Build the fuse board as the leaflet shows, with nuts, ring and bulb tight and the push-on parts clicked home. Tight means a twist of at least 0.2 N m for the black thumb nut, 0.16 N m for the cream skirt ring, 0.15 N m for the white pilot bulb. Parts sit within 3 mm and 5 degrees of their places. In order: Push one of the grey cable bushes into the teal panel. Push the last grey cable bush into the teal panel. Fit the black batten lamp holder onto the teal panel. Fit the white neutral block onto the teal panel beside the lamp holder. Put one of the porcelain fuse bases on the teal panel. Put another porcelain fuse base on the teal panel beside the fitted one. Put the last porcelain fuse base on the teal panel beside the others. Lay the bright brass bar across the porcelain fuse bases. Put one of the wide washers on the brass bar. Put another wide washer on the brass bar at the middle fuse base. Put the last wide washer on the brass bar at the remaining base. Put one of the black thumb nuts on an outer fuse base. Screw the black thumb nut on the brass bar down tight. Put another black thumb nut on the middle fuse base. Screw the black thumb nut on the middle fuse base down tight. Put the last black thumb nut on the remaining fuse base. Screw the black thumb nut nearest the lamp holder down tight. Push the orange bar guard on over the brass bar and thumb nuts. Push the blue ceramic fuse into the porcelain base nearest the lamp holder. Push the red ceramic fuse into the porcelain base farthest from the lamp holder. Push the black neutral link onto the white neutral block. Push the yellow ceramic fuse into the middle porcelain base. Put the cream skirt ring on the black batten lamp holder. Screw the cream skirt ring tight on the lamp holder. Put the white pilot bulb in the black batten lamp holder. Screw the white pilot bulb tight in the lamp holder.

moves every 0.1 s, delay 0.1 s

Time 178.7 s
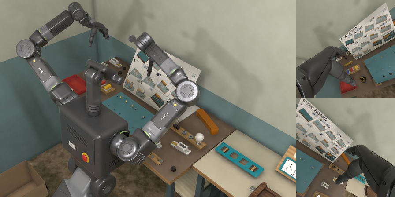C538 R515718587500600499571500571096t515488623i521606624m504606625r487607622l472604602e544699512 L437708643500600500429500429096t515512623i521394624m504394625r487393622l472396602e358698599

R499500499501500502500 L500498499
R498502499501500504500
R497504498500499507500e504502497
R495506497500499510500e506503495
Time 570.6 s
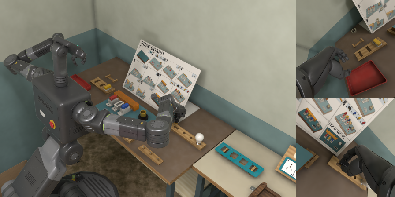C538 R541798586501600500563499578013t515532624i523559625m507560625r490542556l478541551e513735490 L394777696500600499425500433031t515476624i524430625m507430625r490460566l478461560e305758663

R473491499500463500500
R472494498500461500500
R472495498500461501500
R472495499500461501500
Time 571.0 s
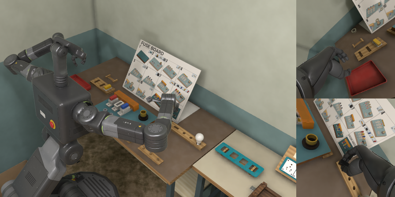C538 R530793585501600500517500599013t515532624i523559625m507560625r490542556l478541551e511736486 L394777696500600499425500433031t515476624i524430625m507430625r490460566l478461560e305758663

R471495499500461501500e505499509
R471495499500460500500e507496514
R471495499500460500500e507497517
R472495498500460501500e509497521
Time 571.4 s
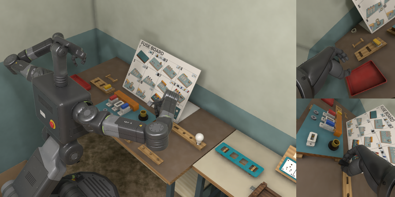C538 R518791585501600500462500593013t515532624i523559625m507560625r490542556l478541551e512736489 L394777696500600500425500433031t515476624i524430625m507430625r490460566l478461560e305758662

R472494498499461501500
R472495499499461500500
R472495499500461500500
R471495498500461501500e508496531
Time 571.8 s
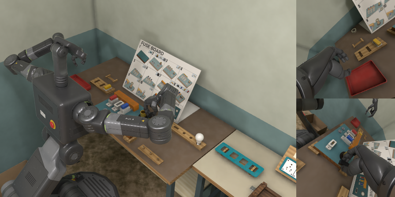C538 R508789585501600500423500564013t515532624i523559625m507560625r490542556l478541551e516734498 L394777696500600499425500433031t515476624i524430625m507430625r490460566l478461560e305759663

R471495498499461501500e507493533
R471494498499461500500e506494534
R472495498500462500500e504493535
R472495498500462500500
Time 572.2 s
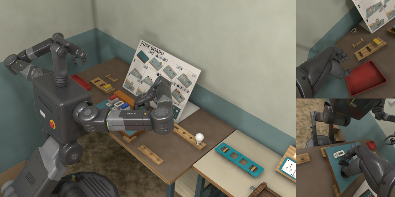C538 R494787584500600500400500506013t515532624i523559625m507560625r490542556l478541551e519732511 L394777696500600499425500433031t515476624i524430625m507430625r490460566l478461560e305758663

R472495498500462500500
R473499498499463500500
R476504499499467500500e499497535
R482512499500476501500e499501526
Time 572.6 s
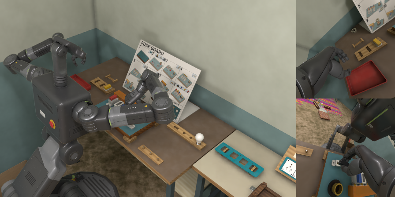C538 R484786584501600501409501459013t515532624i523559625m507560625r490542556l478541551e520731525 L394777696500600499425500433031t515476624i524430625m507430625r490460566l478461560e305758662

R489518498500485501500e500506516
R496519498500493500500e500508510
R499517498
R500510499500500500500t503519493i499489496r500501499
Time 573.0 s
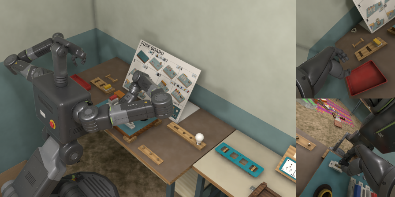C538 R477792584500600500426500433013t515532624i523559625m507560625r490542556l478541551e520732533 L394777696500600499425500433031t515476624i524430625m507430625r490460566l478461560e305758663

hold
hold
hold
hold
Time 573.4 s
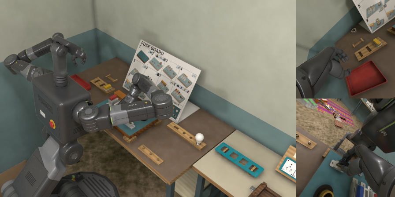C538 R477795584500600500426500433013t515532624i524559625m507560625r490543556l478541551e520734534 L394777696500600499425500433031t515476624i524430625m507430625r490460566l478461560e305758662

R501500499
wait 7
R502500499
R503502499500502500500
R503504499
R502505499500502500500
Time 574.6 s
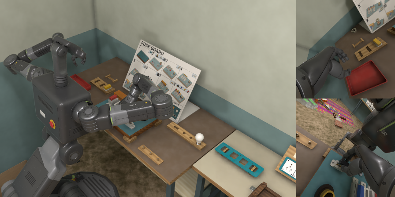C538 R478795584500600500425500433013t515532624i524559625m507560625r490543556l478541551e520734534 L394777696500600499425500433031t515476624i524430625m507430625r490460566l478461560e305758662

R501506499
R500506499
R500506499
R501506499
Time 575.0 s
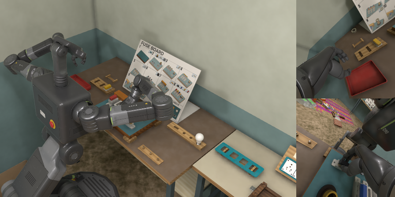C538 R478798584500600499424500435013t515532624i524559625m507560625r490543556l478541551e520735533 L394777696500600499425500433031t515476624i524430625m507430625r490460566l478461560e305758662

R501505499t504520493
R500505499
R500504499
hold
